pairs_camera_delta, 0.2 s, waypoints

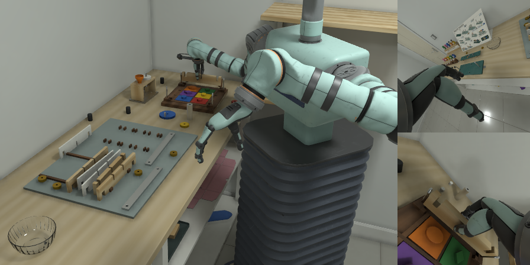R -1 -273 2075, -2 88 48, 30 -45 84, 9, tips 13 27 105, 18 47 106, 3 49 105. L 46 40 905, -2 88 48, 91 -19 38, 81, tips 13 10 103, 18 -89 104, 3 -90 105. Base. Camera 828, 2 -88 -48

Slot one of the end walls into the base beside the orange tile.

R: position x=+1 y=+0 z=+1 rotation rx=+0.4 ry=+1.2 rz=-0.1 grip=-9 thumb thumb_x=+2 thumb_y=+18 thumb_z=-6 index index_x=-1 index_y=-13 index_z=-5 middle middle_x=+0 middle_y=-4 middle_z=-2 | L: rotation rx=+0.1 ry=+0.0 rz=+0.0 | base forward=+0 left=+0 turn_left=+0.0
